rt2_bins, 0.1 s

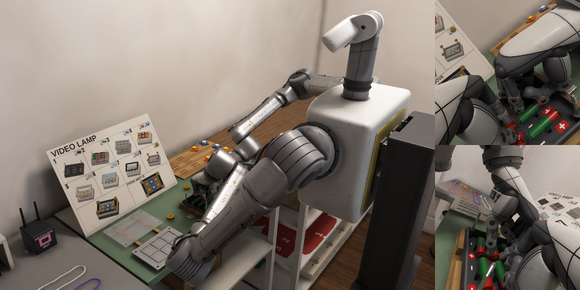R 518 -5 22, 3 44 -90, 41 81 41, 0, tips 22 47 87, 17 59 137, 7 47 80, -11 43 71. L 507 36 27, -4 -5 -100, -99 14 3, 0, tips 17 -40 133, 17 -63 135, 7 -49 68, -11 -47 60. Base. Camera -246 914 830, 56 -70 -45, -78 -63 1

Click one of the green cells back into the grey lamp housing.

0 128 128 128 128 128 128 255 128 128 128 128 128 128 128 128 128 128 128 128 128 128 128 128 128 128 255 128 128 128 128 128 128 128 128 128 128 128 128 128 128 128
